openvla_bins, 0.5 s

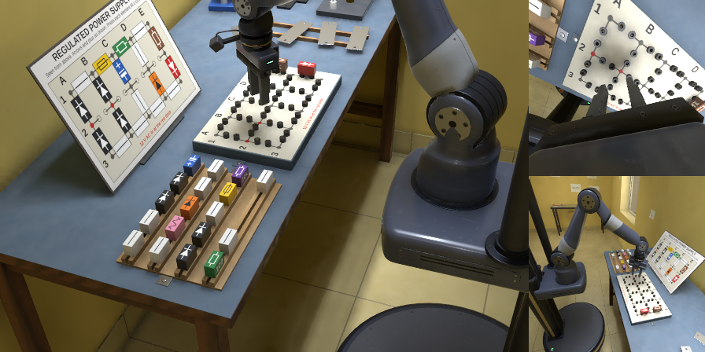R -11 -181 1534, 4 78 63, -48 -54 70, 36. Base. Camera 909, -4 -78 -62

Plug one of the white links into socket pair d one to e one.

89 173 74 125 70 82 83 128 128 128
